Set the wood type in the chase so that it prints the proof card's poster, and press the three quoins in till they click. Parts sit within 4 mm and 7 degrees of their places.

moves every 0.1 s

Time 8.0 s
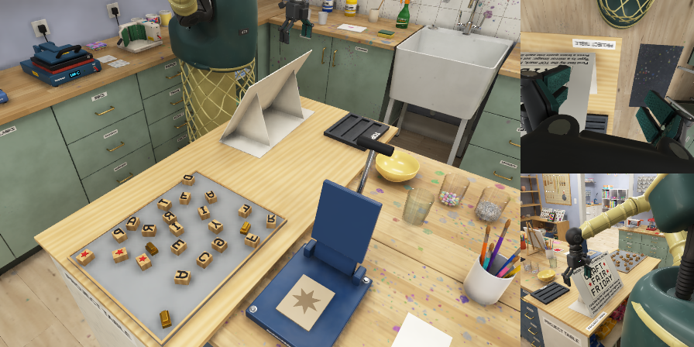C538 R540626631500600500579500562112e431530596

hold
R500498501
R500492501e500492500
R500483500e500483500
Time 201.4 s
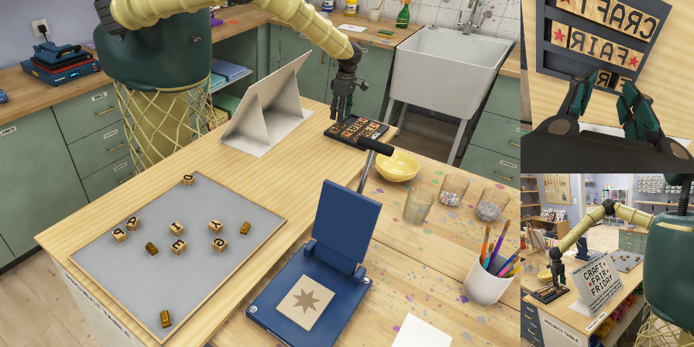C538 R579673559500600500438500422046e489550516

R476495475500491501500
R467498466500488500500e475487469
R459500460501486500500e468486463
R456499456501485501500
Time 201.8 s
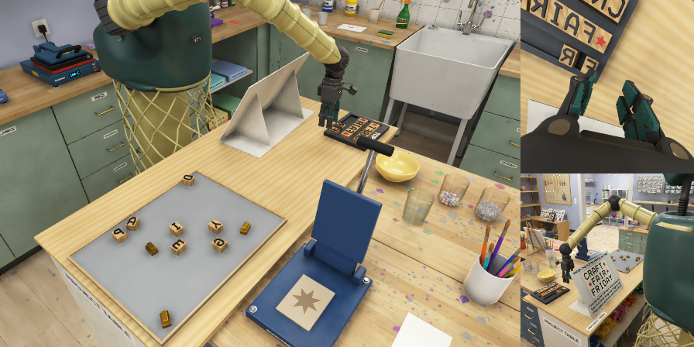C538 R564672544501600500454500411046e478544503

R455500454500485501500
R454501454500485501500
R454500455500485501500
R454499455500485501500
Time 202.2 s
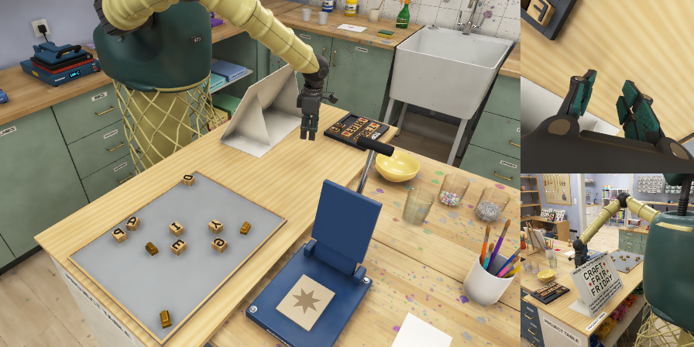C538 R543672524500600500475500403046e459541485

R454500455500485501500
R455500455500485501500
R455500454500484500500
R455499454500484500500
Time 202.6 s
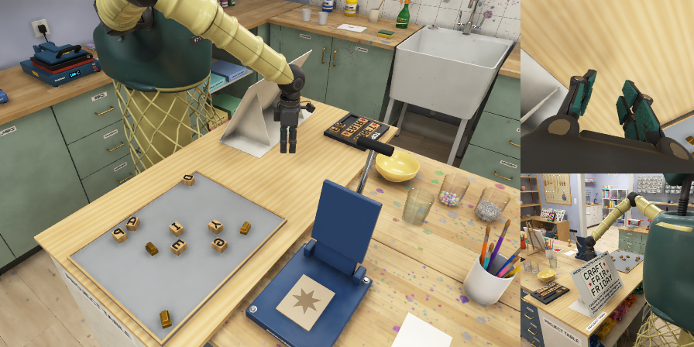C538 R523672504501600500499500400046e437540471

R454499455500485501500
R455500455500485501500
R456500455500485501500e447501482
R455500455499485501500
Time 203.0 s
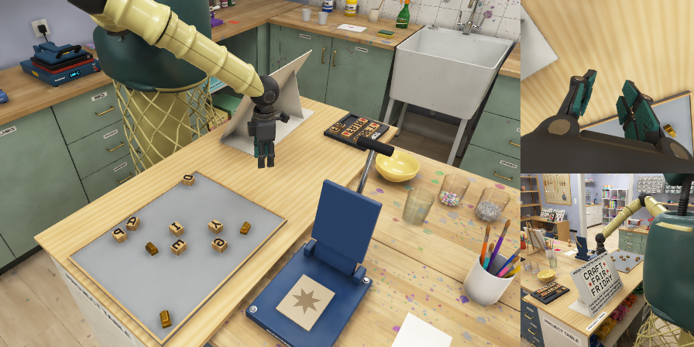C538 R505672486501600500520500402046e412541461

R455500455499485501500
R455499455500485501500
R455500455500485501500
R455500455500485500500
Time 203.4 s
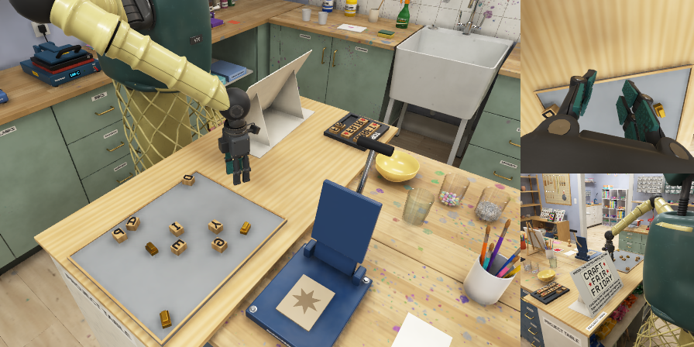C538 R482672463500600500545500411046e387544456

R455500455500485500500
R455499455499485501500
R456500455499486501500
R457502456499488501500
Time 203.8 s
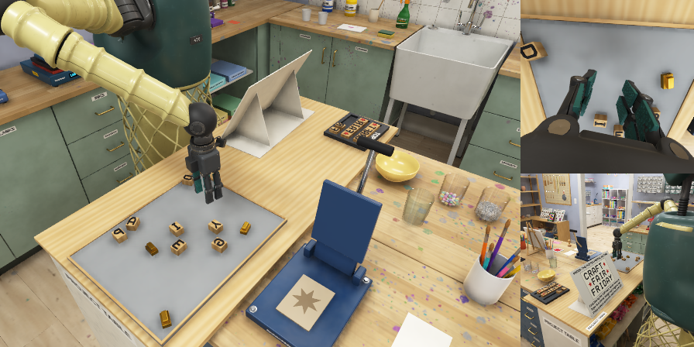C538 R462672444501600500563500423046e362550455

R462506460499491500500
R468509466500494501500
R476509475500496501500
R484507482499498500500
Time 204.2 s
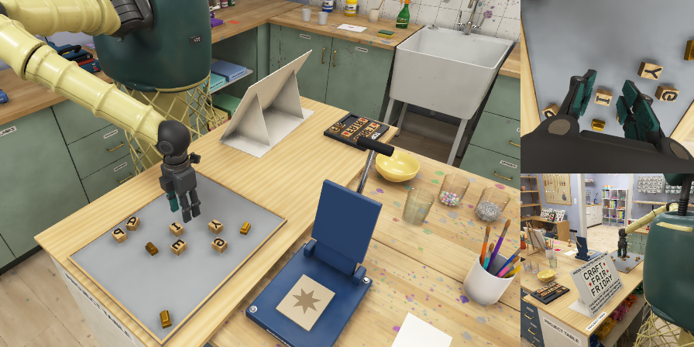C538 R448676430500600501570500429046e349556456

R489504489499499500500
R493502493
R497502497
R500502499
